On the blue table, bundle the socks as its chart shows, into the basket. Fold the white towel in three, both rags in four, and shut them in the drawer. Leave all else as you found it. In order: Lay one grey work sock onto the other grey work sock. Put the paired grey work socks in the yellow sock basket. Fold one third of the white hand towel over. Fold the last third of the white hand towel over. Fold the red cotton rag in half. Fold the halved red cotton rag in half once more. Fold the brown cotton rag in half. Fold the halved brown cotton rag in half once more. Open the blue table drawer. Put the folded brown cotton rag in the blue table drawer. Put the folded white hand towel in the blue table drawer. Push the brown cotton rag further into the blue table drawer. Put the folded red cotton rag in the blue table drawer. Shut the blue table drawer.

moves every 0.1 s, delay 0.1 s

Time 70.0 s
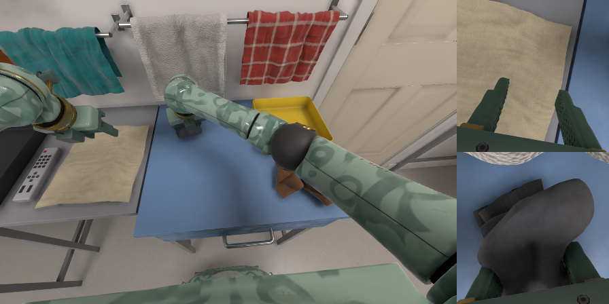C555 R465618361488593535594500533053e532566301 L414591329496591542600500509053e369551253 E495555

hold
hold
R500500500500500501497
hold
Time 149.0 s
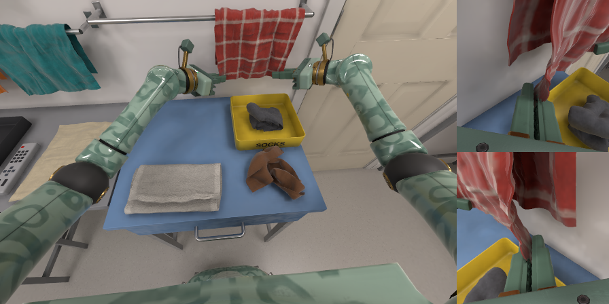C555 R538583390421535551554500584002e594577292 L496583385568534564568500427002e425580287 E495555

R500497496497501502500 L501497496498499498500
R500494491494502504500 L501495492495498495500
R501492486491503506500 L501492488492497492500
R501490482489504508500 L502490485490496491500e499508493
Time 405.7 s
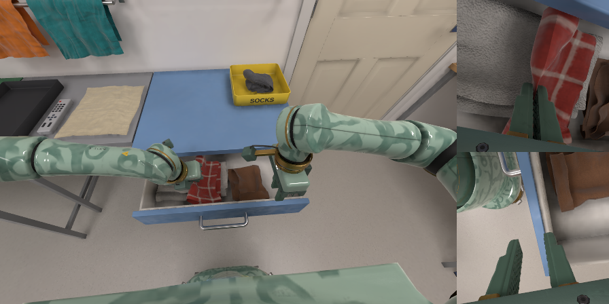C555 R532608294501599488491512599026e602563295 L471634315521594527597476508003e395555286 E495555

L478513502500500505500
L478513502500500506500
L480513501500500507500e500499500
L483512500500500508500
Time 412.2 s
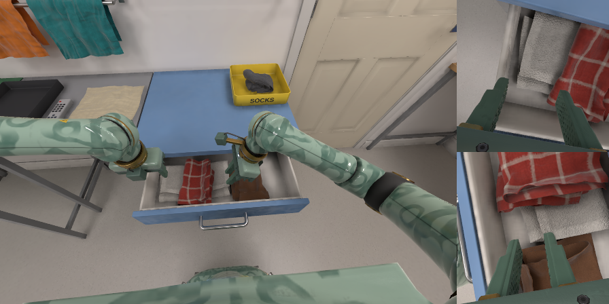C555 R499622312458590494491503600026e586588287 L444616310499599514600500508054e382537278 E495555

R482516508501501509500
R487512506501501507500
R493506503501501504500
hold
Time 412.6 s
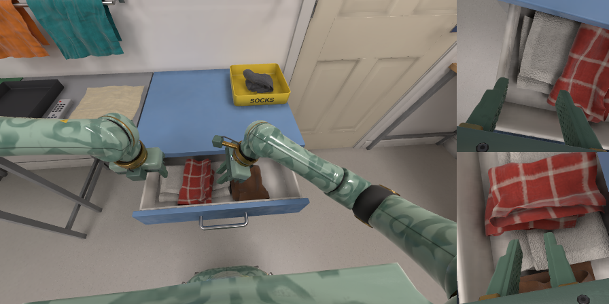C555 R492629315448585495491501600026e581594282 L444616310499599514600500508054e382537278 E495555

hold
hold
R499499498500500498481 L496497498500500500516
R498498496499499496500 L491494496
R496497494498499493500 L485491495499500500500
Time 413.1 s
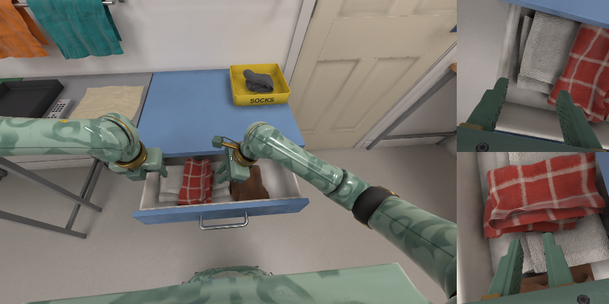C555 R491629315448585495492500600008e581595281 L444616310499599514600500508062e381536277 E495555

R495497493497498491500 L481489493
R493497491497498489500 L478487492499500500500
R493498491497498489500 L477486491499500500500
R493498490496498489500 L477486490498500500500
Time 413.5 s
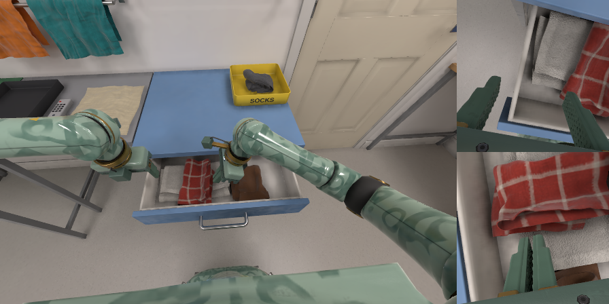C555 R489628312459591491490505599003e576592287 L437611307499599513600500508070e375534270 E495555

R493499490496498488500 L477486489498500500510
R491500490496498488500 L477487488
R490501490497499489500 L476486487499500501500
R489502489497499490500 L476485487498499501500
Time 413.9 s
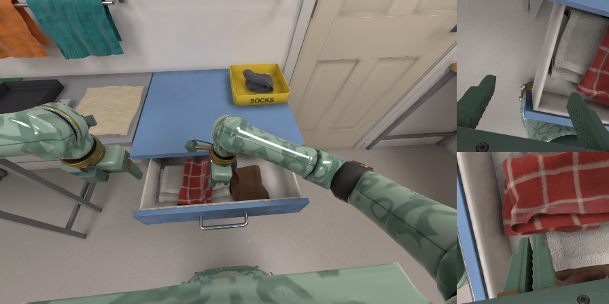C555 R486627309475596485488512599003e567587294 L427606303500599511600499508080e369532258 E495555

R488503489497499489500 L477485486
R488505489497500489500e471493505 L478486485498500500500
R489506490497500489500 L478487485
R493507492497499490500 L480488486499500500500
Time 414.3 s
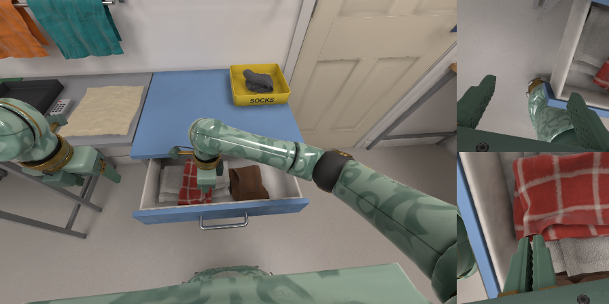C555 R481629304490598481490518598003e556583297 L417600297499600508600500508080e364532246 E495555

R497508496498499492500 L481490487499500500500
R499514498499500495500 L483492489
R500520499 L485494490
R500525500 L487495491
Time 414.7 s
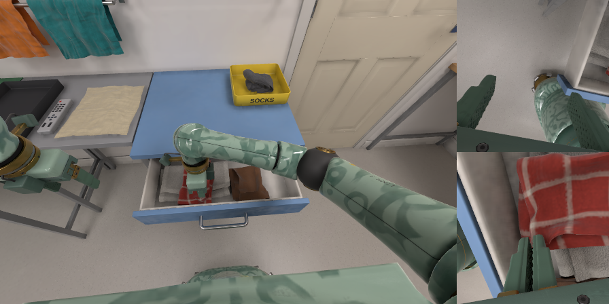C555 R479633302502597478492522597003e548581297 L409596292500600507600499508080e362533234 E495555

R500526502 L489496493
R500523502 L491497495
R500518501 L493498496
R500510501
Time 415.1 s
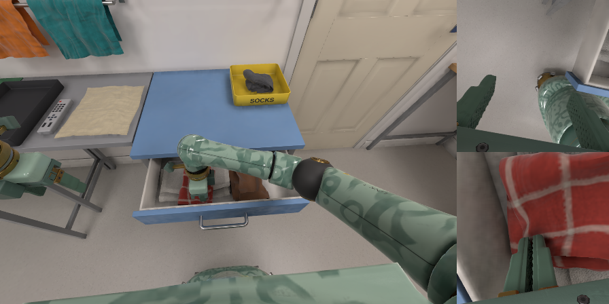C555 R479645303502597478492523597003e546587293 L404594289500600507600500508080e361535226 E495555

hold
hold
hold
hold
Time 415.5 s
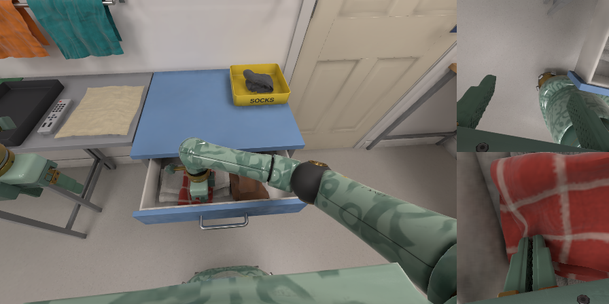C555 R479646303502597478492522597003e546587293 L404594289500600507600500508080e361535226 E495555

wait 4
R501494500
R501487500
R502479500
R502473500500500500523
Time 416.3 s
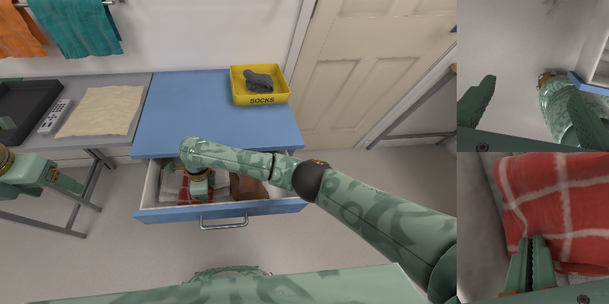C555 R479644303502598478492522597003e547586293 L404594289500600507600500508080e361535226 E495555

R503470500
R503468499e506488511
R507467495502500500500
R511466490503500500500
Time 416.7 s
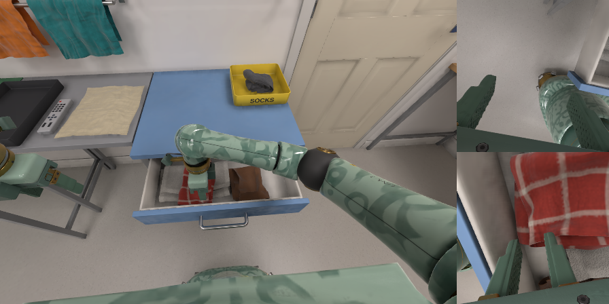C555 R480632303502598478492522597026e549581298 L404594289500600507600500508080e361535226 E495555

R514469486503500500500
R515475483503500500500
R516485481503500500500
R516494479504500500500
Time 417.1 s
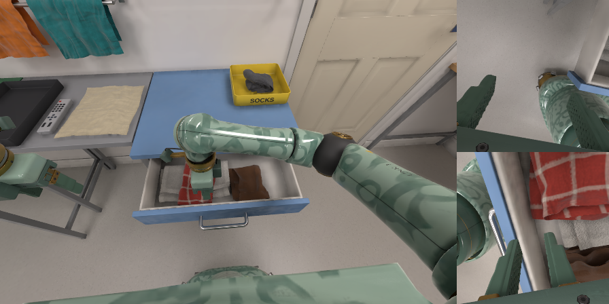C555 R486618297501599484492516598026e558573304 L404594288500600507600500508080e361535226 E495555

R516499477504500500500
R515500476503500500500e512503497
R513500479502499500500e509503497
R509500484502499500500e505502499
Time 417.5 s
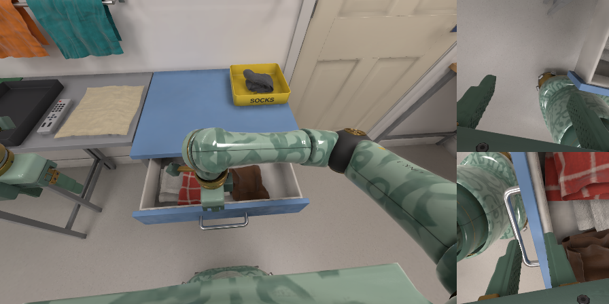C555 R492617289501599489492511599026e562574304 L404594289500600507600500508080e361535226 E495555

R505500491
hold
hold
hold
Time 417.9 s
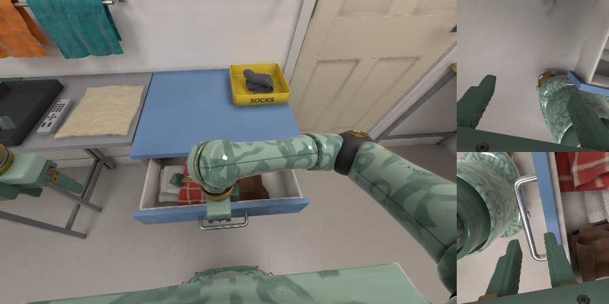C555 R494617285501600491491509599026e564574303 L404594288500600507600500508080e361535226 E495555

R501503498
R501507496501500500500
R502511494
R502514494501500500500
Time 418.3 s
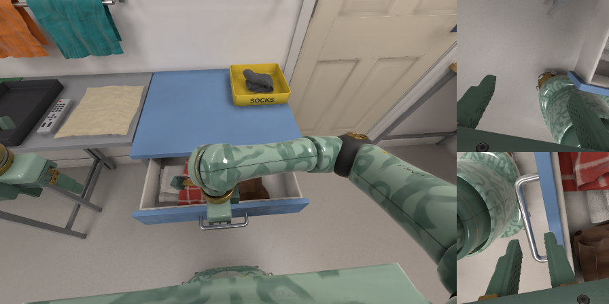C555 R495619284501600492491508599026e564575303 L404594288500600507600500508080e361535226 E495555

R503517493501500500500
R503518494
R502518494501500500500e504516487
R502518495502500500500
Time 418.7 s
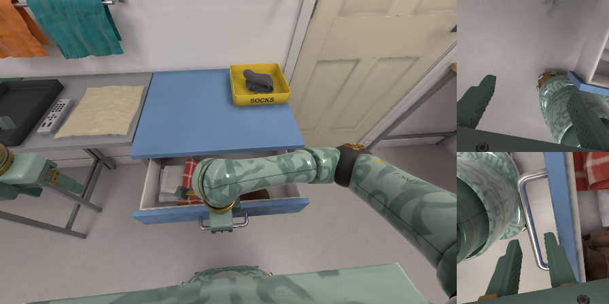C555 R496626281501600493491507599026e565580299 L404594288500600507600500508080e361535226 E495555

R501519496
R501519497
R500519498501501501500
R500519498
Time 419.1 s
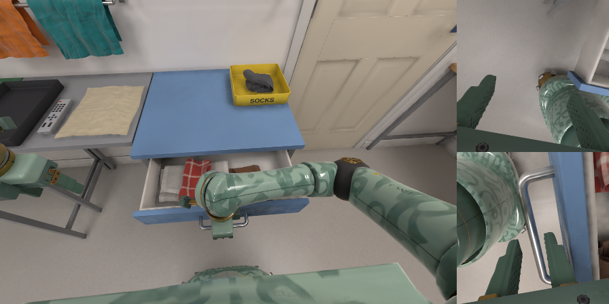C555 R496635280501600494491506599026e566586294 L404594289500600507600500508080e361535226 E495555

R500518499501500500500
R500516499501500500500
R500513499501500500500
R501509499
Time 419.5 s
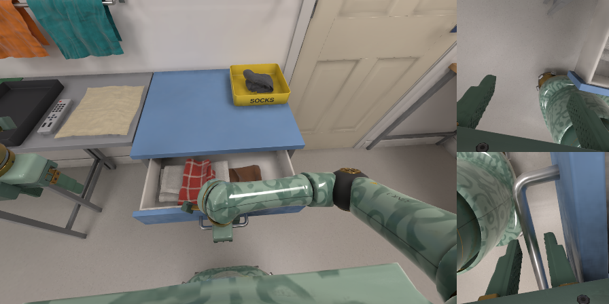C555 R496642279501600496492504600026e567591290 L404594289500600507600500508080e361535226 E495555

R500505500
hold
hold
hold
R500499500501500500474
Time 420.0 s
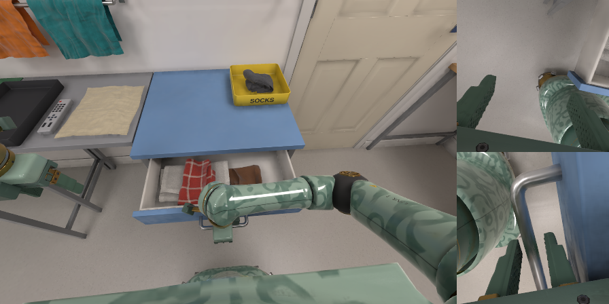C555 R496644279501600496492504600026e567592289 L404594289500600507600500508080e361535226 E495555

hold
hold
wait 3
R500499503501500500500e501503498
R500499508503500501500
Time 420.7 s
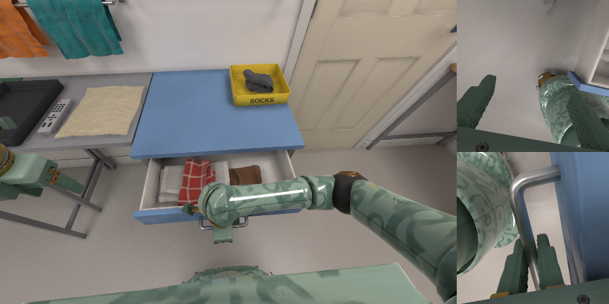C555 R496644280501600497492503600012e567592289 L404594289500600507600500508080e361535226 E495555

R499499515505500501500
R499499522507500501500
R498499525509501501500
R498499526510501500500
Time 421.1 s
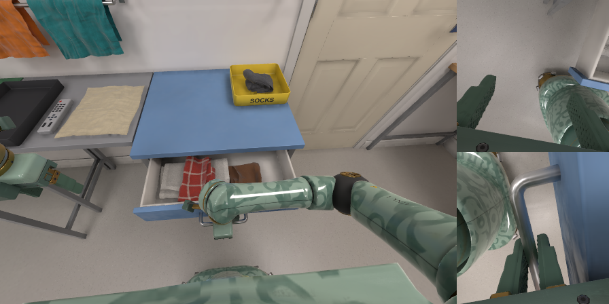C555 R496644284500600501491499600012e568592289 L404594289500600507600500508080e361535226 E495555

R498499526510501500500
R498500527511501500500
R498500526512501501500
R498499525513501501500
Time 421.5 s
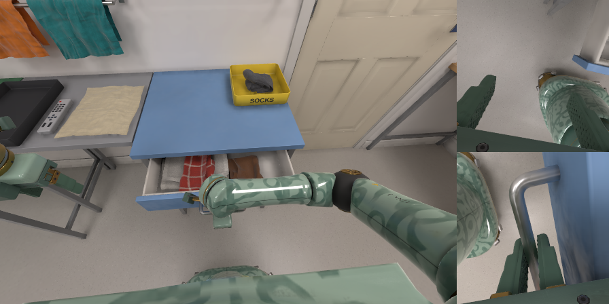C555 R495644294499599515491485598012e568591290 L404594289500600507600500508080e361535226 E495555

R498499524513501501500
R498499525513501501500
R498499525513501501500
R498499524513501501500
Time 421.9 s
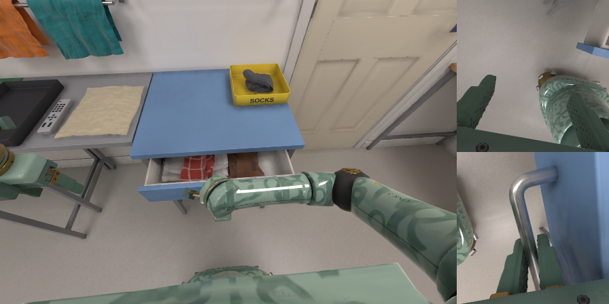C555 R494644302497596528491471595012e568591290 L404594289500600507600500508080e361535226 E495555

R498499523514501500500
R498499523514501500500
R498499523513501501500
R498499522513501501500
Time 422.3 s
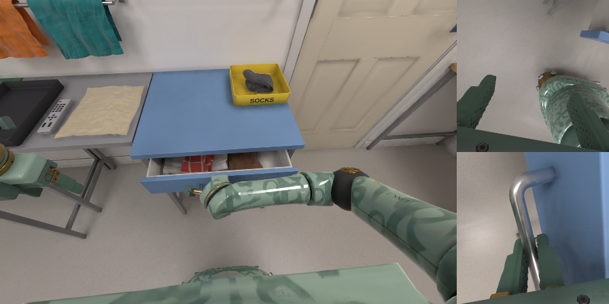C555 R493644310496590544492456589012e567590290 L404594289500600507600500508080e361535226 E495555

R498498521513501501500
R498498521513501501500
R498498523512501501500
R498498523512501501500
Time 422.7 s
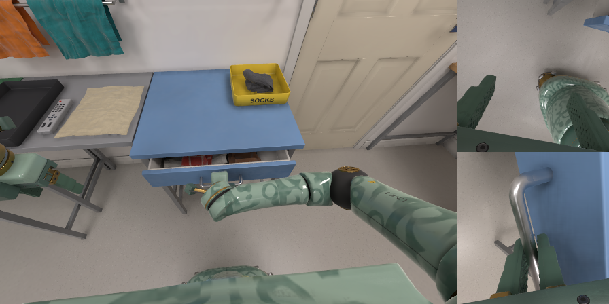C555 R493643317495581558492442581012e567590291 L404594289500600507600500508080e361535226 E495555

R498498522510501501500
R498498521508501501500
R498498519506501501500e496494506
R498498515
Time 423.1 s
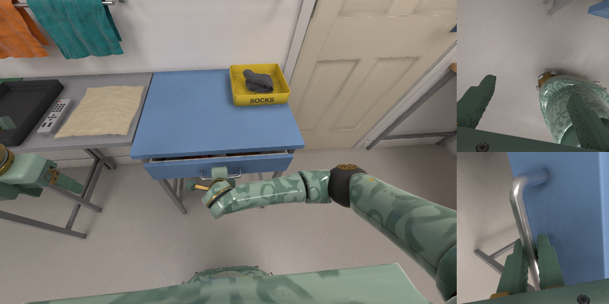C555 R492643326494573568493432573012e566588293 L404594289500600507600500508080e361535226 E495555

R499499510503501500500
hold
hold
hold
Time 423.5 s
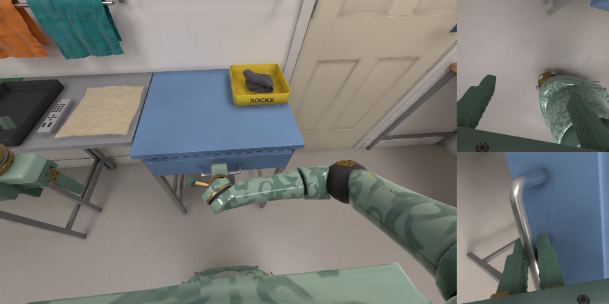C555 R492643328494572570493430571012e566588293 L404594289500600507600500508080e361535226 E495555

hold
R499499504
R499499505
R499499507
R499499508
R499499509
R499499509
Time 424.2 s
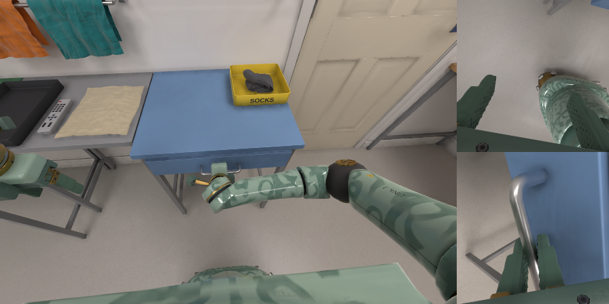C555 R492643330494571570493430571012e565587294 L404594289500600507600500508080e361535226 E495555

R499499509
R499499508
R499499507
R499499506
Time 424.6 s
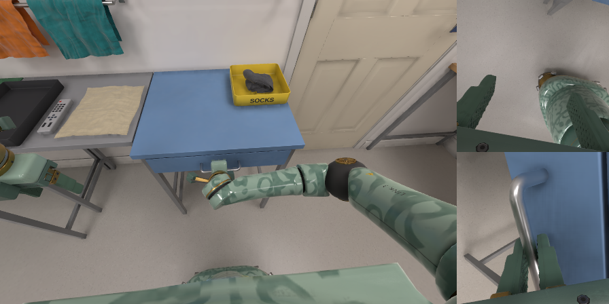C555 R492643332494571570493430571012e565587294 L404594289500600507600500508080e361535226 E495555

R499499505
hold
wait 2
R499499503501501501516
R499499502
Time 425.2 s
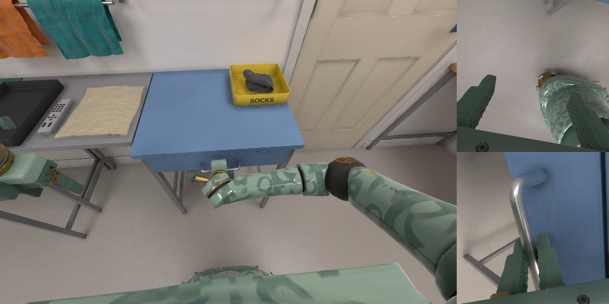C555 R492643333494571570494430571020e565586295 L404594289500600507600500508080e361535226 E495555

hold
R500500500
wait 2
R501496495
R501491490
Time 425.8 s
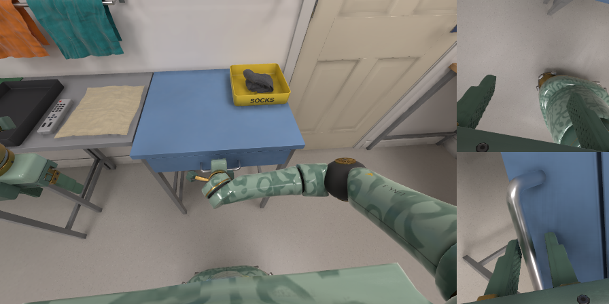C555 R492643333494571571494429570028e565587294 L404594289500600507600500508080e361535226 E495555

R501486485
R502483483500500500540
R505481482496500499540e507500499
R509481482492500499528
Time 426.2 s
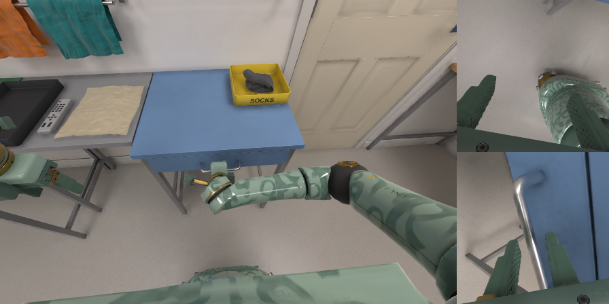C555 R492638327494571570494429571042e567588293 L404594289500600507600500508080e361535226 E495555

R514482482490500499500
R521483483489500499500
R525483484488500499500
R528483486488500498535
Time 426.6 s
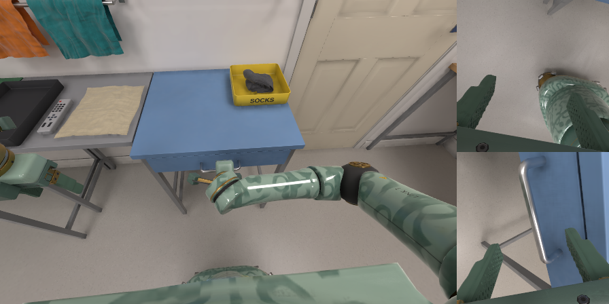C555 R498630320495580560494439579070e573588292 L404594289500600507600500508080e361535226 E495555

R528484487488500498500e524490502
R527483488488500499500
R526483488489500499500
R525483488490500499500
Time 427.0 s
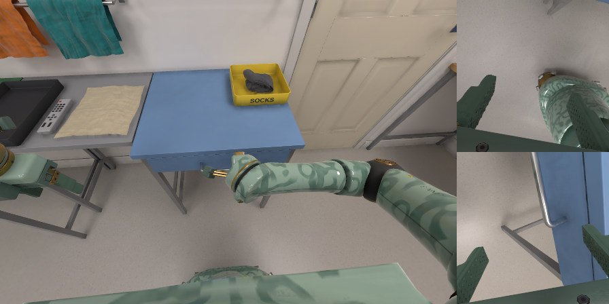C555 R509623314496589546493454588105e583584292 L404594289500600507600500508080e361535226 E495555

R525482489490500498500
R525482489489501498500
R525482490489500499500
R525482490489500499500
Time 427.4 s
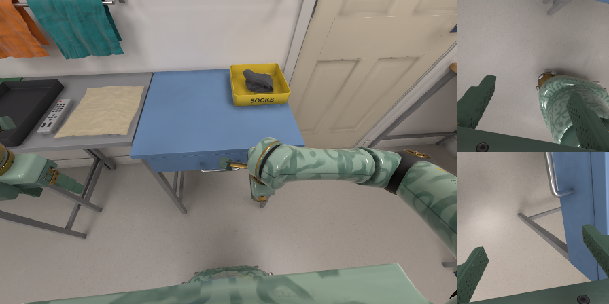C555 R519616309497594533492467594105e592577294 L404594289500600507600500508080e361535226 E495555

R525483491490500499500
R523484492491501499500
R518487494492500499500
R513491496494500499500
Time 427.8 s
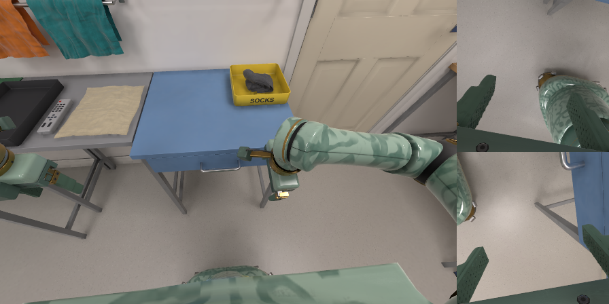C555 R529608306498598519492481598105e601568293 L404594289500600507600500508080e361535226 E495555

R507495498
hold
hold
hold
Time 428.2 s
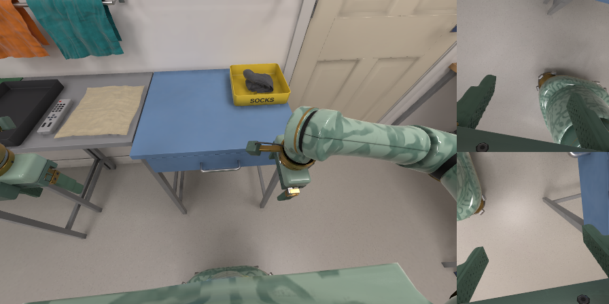C555 R533606305499599514492486599105e604565293 L404594289500600507600500508080e361535226 E495555

hold
hold
hold
hold
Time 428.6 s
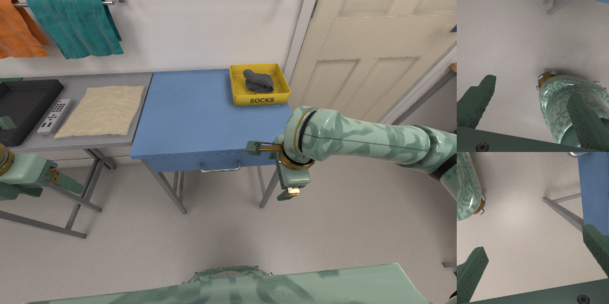C555 R533606305499599514492486599105e604565293 L404594289500600507600500508080e361535226 E495555

hold
hold
